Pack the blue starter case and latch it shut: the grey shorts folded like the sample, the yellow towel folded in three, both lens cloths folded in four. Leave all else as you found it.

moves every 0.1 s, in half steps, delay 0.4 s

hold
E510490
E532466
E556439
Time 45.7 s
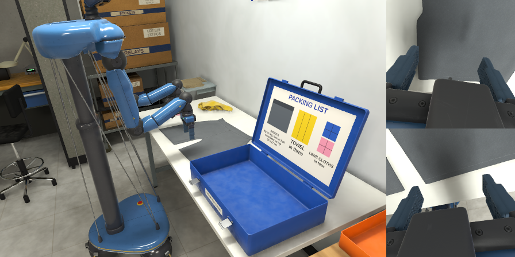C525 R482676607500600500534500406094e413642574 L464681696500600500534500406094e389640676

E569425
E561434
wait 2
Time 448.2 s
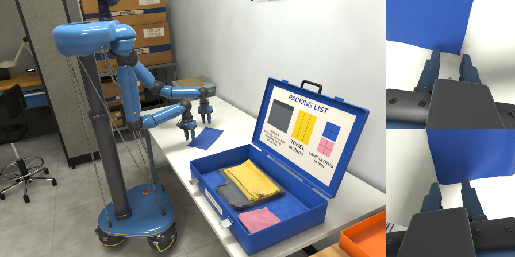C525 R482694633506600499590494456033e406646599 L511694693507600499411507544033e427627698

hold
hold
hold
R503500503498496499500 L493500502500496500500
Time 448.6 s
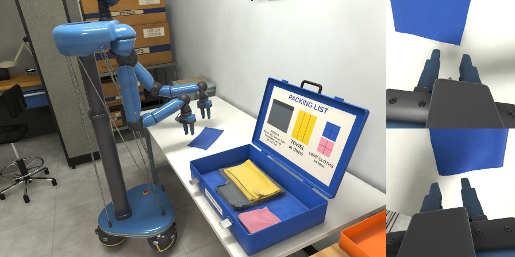C525 R482686632507600499589493456033e407646600 L511686692508600499411508544033e427628699

R507502505498492499500 L483500505500492500500
R512504509500484500500 L471502510500484500500
R514506514500478500500 L459504513500478500500
R516506519500472500500 L449506515499472502500
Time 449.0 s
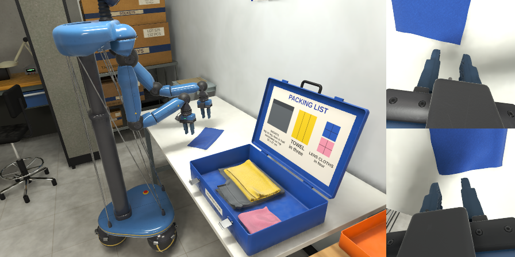C525 R482686633507600499589493456033e407646600 L511686692508600499411508544033e427628699

R517506523500468500500 L443506515499468502500
R516504525500466500500 L444506513499466502500
R516506527499466502500 L446506512499466502500
R515506529499468502500 L448506508499466502500
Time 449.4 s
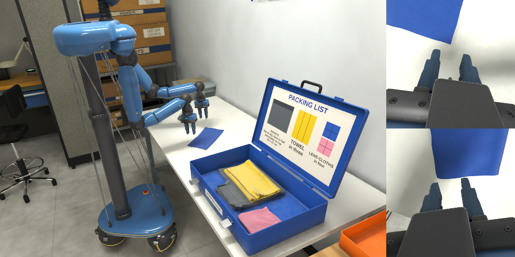C525 R485687635507600499595493469033e411646602 L504687695508600500405508531033e418634700

R513506528500468500500 L451508505499468502500
R510506529500466500500 L452506503499468502500
R509506533500466500500 L452506502500466500500
R509506538500466500500 L453506500500466500500
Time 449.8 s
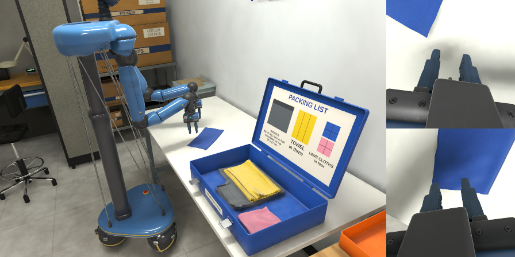C525 R488688640507600500599493491033e415646604 L493688697507600501401507509033e409638700

R506506541497466501500 L456508499499468502500
R504506542498468499500 L458508497497468501500
R501506543500468500500 L459506495497466501500
R497506542499466502500 L462506494499466502500
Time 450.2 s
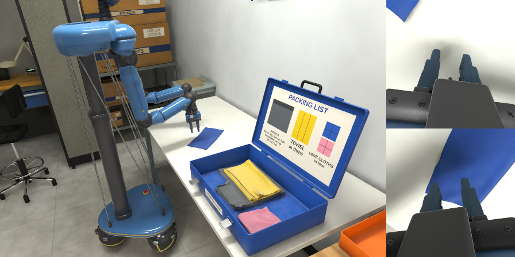C525 R491690647506600501598494517033e419646606 L482689698507600502402507483033e399642701

R492506540499466502500 L466506494499468502500
R490504539500468500500 L470506495499468502500
R488506538500468500500 L472506496499466502500
R485506539500466500500 L472508494499466502500
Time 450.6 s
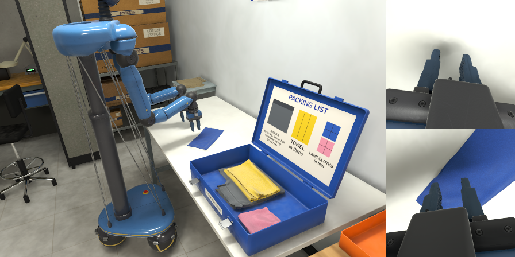C525 R491691656505600502591494542033e423645610 L472691697506600502409506458033e390644701

R485506541499466502500 L472508494499466502500
R486506544499468502500 L474506495500468500500
R484506543502468501500 L479506494498468499500
R485504539502470501500 L482506496497470501500
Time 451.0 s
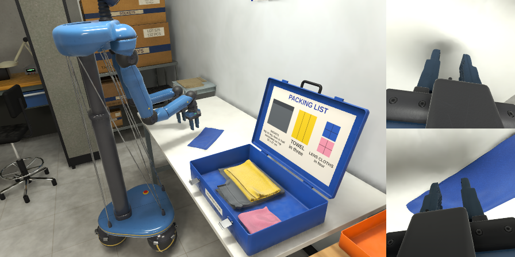C525 R489693666504600502575496566033e426644614 L465692696503600503425505434033e383646701

R486504533499474502500 L487504495499474502500
R489504524499482502500 L491502497499482502500
R494502515500490500500 L494502498500490500500
R498500506
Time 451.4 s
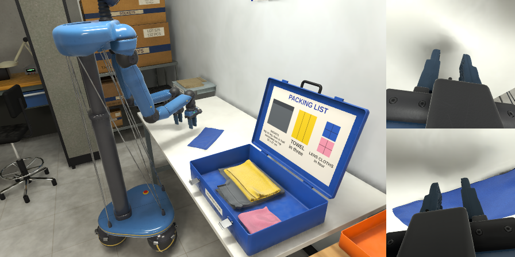C525 R485694676503600503556496583033e427643618 L460694695502600503444504417033e379646701

hold
hold
hold
hold
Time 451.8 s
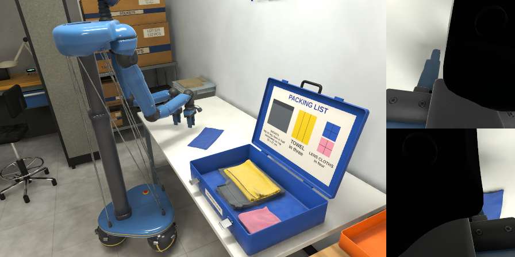C525 R483695680502600502546497589033e428643620 L458695694502600503455504411033e378646702

B500495500
B500486501
B499475501
B499466501
R503500493502498501500 B499458501
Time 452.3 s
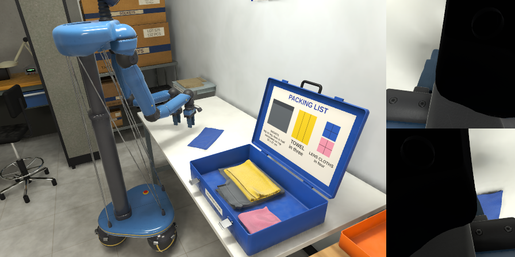C525 R483695680502600502546497589033e428643620 L458695694502600503454504411033e378646701

B499452502
B499447502
B500445503
B500445503
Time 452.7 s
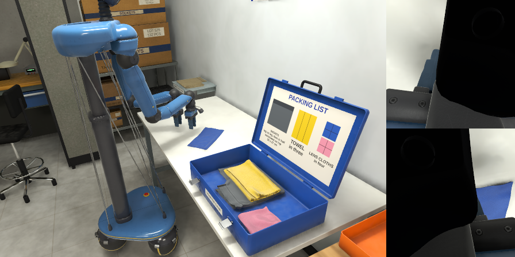C525 R487695670502600502545497589033e433643607 L462695683502600503455503411033e383646688

B499446502
B499449502
B499454502
B499461501
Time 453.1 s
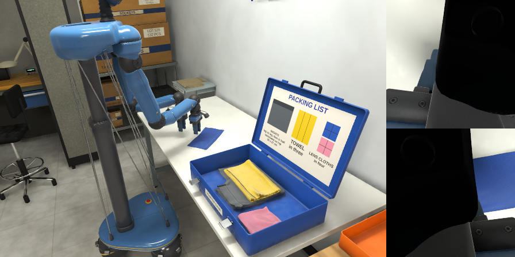C525 R494695651502600503544497590033e440643590 L469695664502600503455504411033e389646671

B499469501
B500478501
B500488501
hold
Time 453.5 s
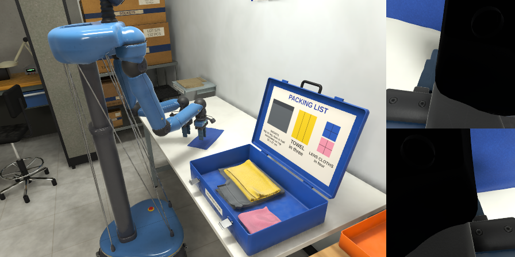C525 R503695628501600503544497590033e449643565 L477695641501600504456504410033e398646646

hold
hold
hold
hold
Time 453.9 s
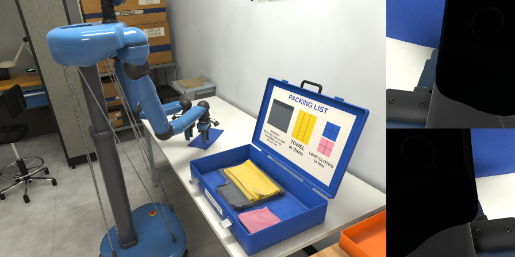C525 R506695620501600503543497590033e452643560 L480695633501600504456504410033e400646640

hold
hold
hold
hold
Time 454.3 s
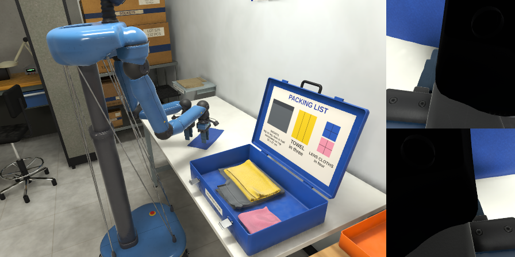C525 R506695621502600502543497590033e452643560 L480695634502600503456503410033e400646640

R498504499 L500504500
R499510497 L501510498
R500518494500502500500 L500518496500502500500
R498526493500504500500 L500526494
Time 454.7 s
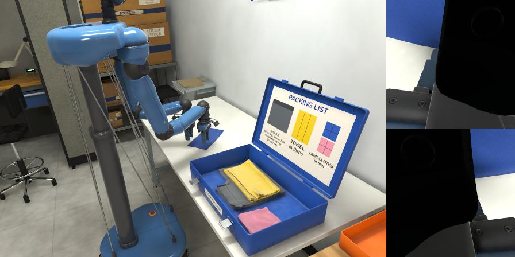C525 R506695621502600503543497590033e452643560 L480695634501600503456504410033e400646640

R498532493500504500500 L500534496500504500500
R498536495500504500500 L501538498
R499536497 L500536500498502499500
R500530500 L500530500
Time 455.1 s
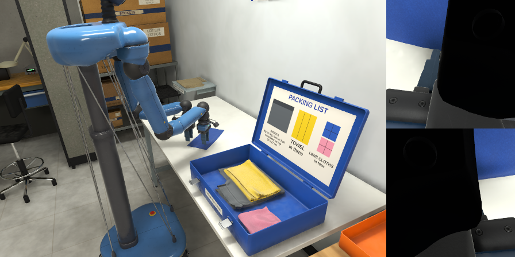C525 R506697620502600503544497590033e451643559 L480697634501600503456504410033e400646640

R500520500 L500522500
R500512500 L500512500
L498508499
R500508500
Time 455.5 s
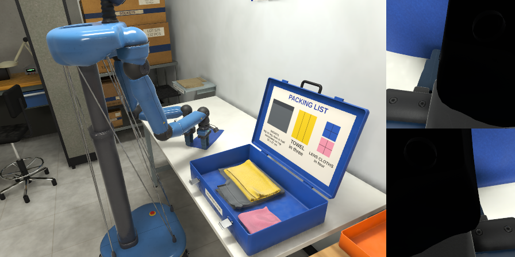C525 R505705619501600502546497589033e451643559 L480705633502600503454503411033e400646640

R500508500499500502496 L500508500499500502496
hold
hold
hold
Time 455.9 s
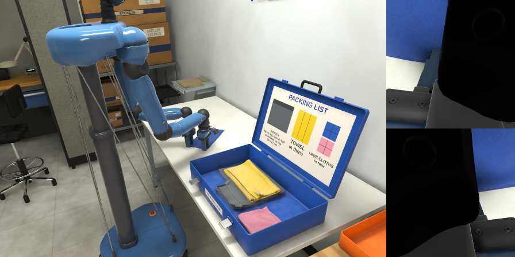C525 R505707619502600503546497589033e451643559 L480707633502600503454504411033e400646640

R500508500498500499496 L500508500499500502496
L499508502
R501508503499500502496 L500508504497500501496
hold
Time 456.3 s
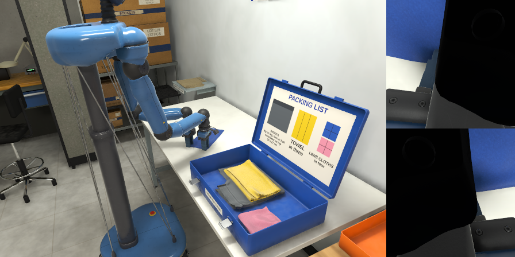C525 R505707620502600503546496589029e451643559 L480707633502600503454504411029e400646640

R501508503497500501496 L500508504499500502496
R503508503 L502508505
L502508505499500502497
R502508501500500500500 L500508504
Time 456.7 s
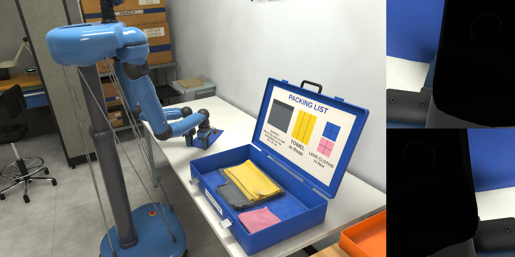C525 R506707620502600503546496589021e451643559 L480707633502600503454503411022e400646640

hold
hold
R502508501498500499496 L500508504500500500497
R503508503498500499493 L502508507
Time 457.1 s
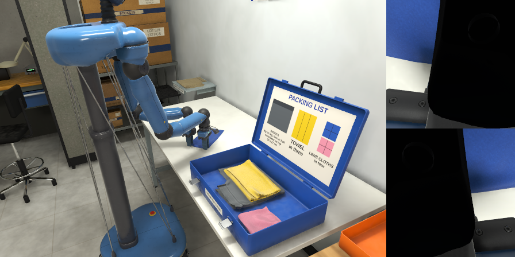C525 R506707621502600503546497589017e452643560 L481707634502600503454503411015e401646640

R502508505 L502508507499500502497
R503508503499500502492 L502508507
R503508503 L502508507500500500497
R501510503497500501495 L502508507500500500497
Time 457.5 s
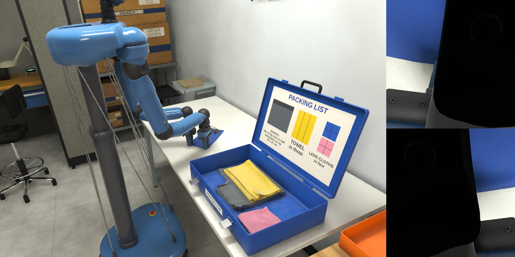C525 R506707621502600503546496589017e452643560 L481707634502600503454504412013e401646640

R503508503 L500508506499500502497
L500508506
R503510503500500500500 L502508505
hold
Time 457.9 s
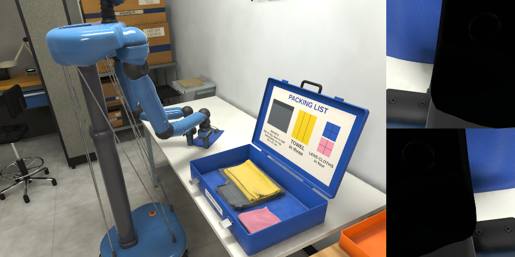C525 R507707622501600503546496589008e453642561 L481707635502600503454503412011e401646640

L500508504
hold
hold
hold
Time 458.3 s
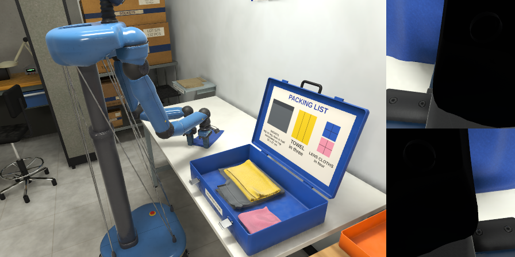C525 R507707623501600503546497589003e453642562 L482707636502600503453503412011e401646640

hold
R502508501
R502506501 L499506504
R502504501 L499504504
R502502501 L501502503
R500500500 L499500502
R500498500 L499498502
R500496500 L499496502
R500494500 L500494500500500500497
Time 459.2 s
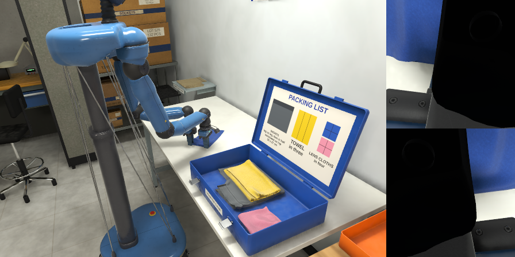C525 R507707623501600503546497589003e453642562 L482707636501600503453503412011e401646640

hold
L498498499
hold
hold
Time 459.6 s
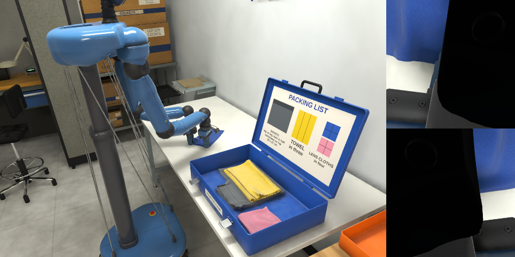C525 R507707623501600503546497589003e453642562 L482707636501600502453503412011e401646640

R500498500
hold
hold
hold
hold
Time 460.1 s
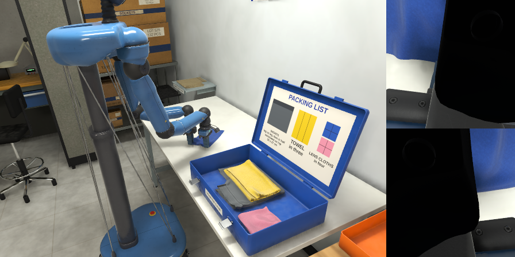C525 R507706623501600503546497589003e453642562 L482706636501600502453503412011e401646640

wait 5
R502496501 L501496503
R503492503 L502490505
R503484508 L505482509
R506474513 L506474511
R509468516 L508468514
R509464516 L509466516
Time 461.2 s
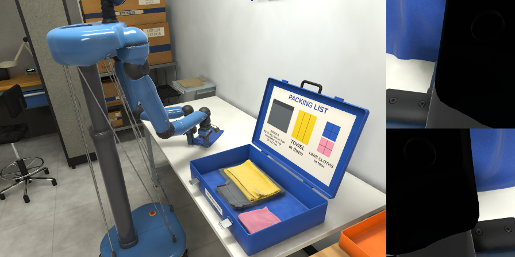C525 R507706623501600503546497589003e453642562 L482706637501600502453503412011e401646640

R509464516 L511464517
R509464516 L509464516
R509466516 L507468516
R508472514 L508472514500500500497
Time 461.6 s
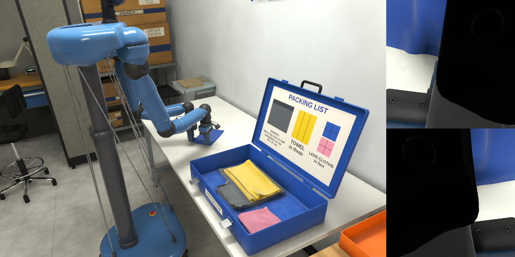C525 R508701625501600503546497589003e455641564 L483701639501600502453503412011e402646640

R503482508 L505480509
R502488505 L502488505
R501494503
L500498500
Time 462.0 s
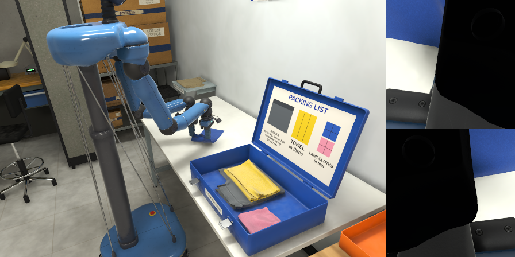C525 R510693629502600503546497589003e457639567 L485693643501600502453503412006e405646641

hold
hold
hold
hold
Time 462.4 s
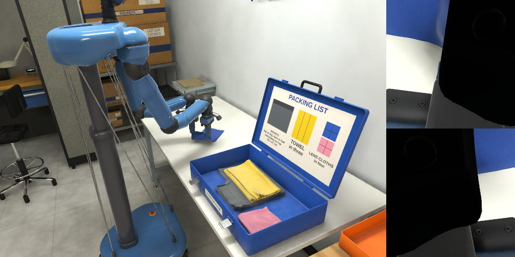C525 R511690631501600503546497589003e458639569 L486690644501600502453503412002e406645641

R500496500 L500496500
R500484500e500484500 L500484500e500484500
R500468500e500466500 L500468500e498466499
R500454500e500458500 L500456500e500458500
R498448499e500460500 L498448499e500460500
R498454499e500460500 L498452499e500460500
R500460500e500460500 L500460500e500460500
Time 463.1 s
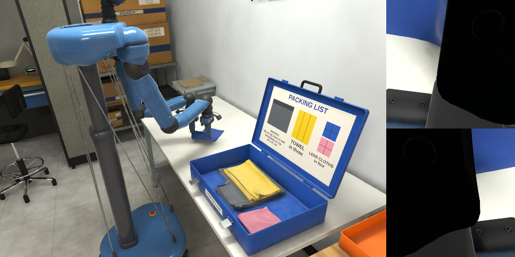C525 R511688630501600503546497589003e458637569 L486688644501600502453503412002e406644641

R500462500e500460500 L500462500e500460500
R500458500e500460500 L500460500e500460500
R500460500e500460500 L500462500e498460499
R500472500e500460500 L500470500e498460499
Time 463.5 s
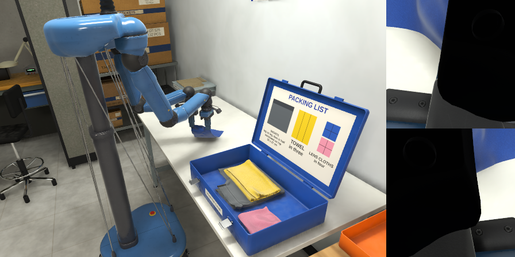C525 R511678630502600503546497589003e458628569 L486678644502600502453503412002e407635641

R500486500e498474499 L498486499e496474499
hold
hold
R500500500
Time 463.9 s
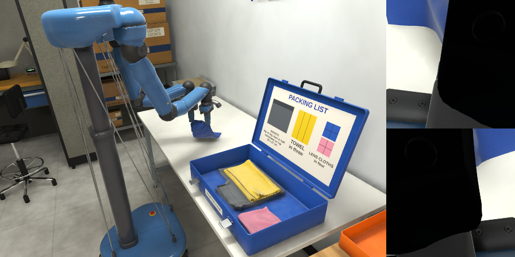C525 R511668631501600503546497589003e458617569 L486668644501600502453503412002e407624641

hold
hold
L500498500
R500498500
